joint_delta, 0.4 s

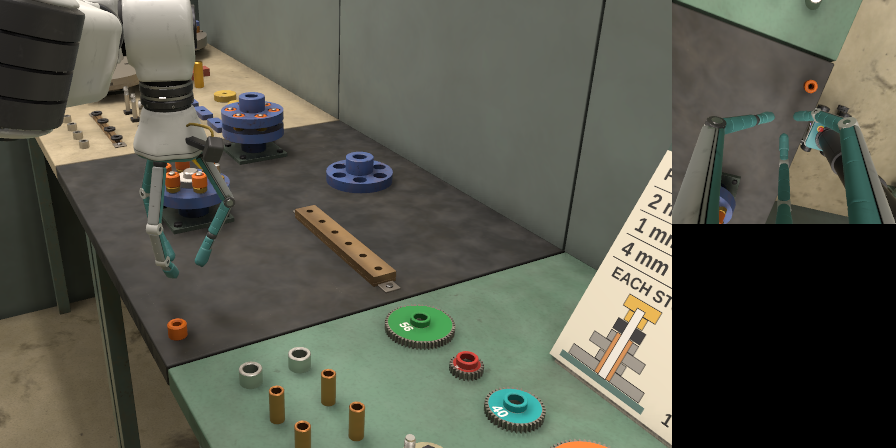R joints 75 64 -95 135 72 -82 -95, 409 -233 66, -1 0 -100, -98 21 1, 34, tips 0 -23 200, 21 12 200, -20 12 199. Torso joints 435. Base. Camera 178 -1050 524, 44 78 -44, 88 -48 1

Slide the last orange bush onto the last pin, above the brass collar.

R466606490525464540463501t500500500i500500500m501500500 B500500500
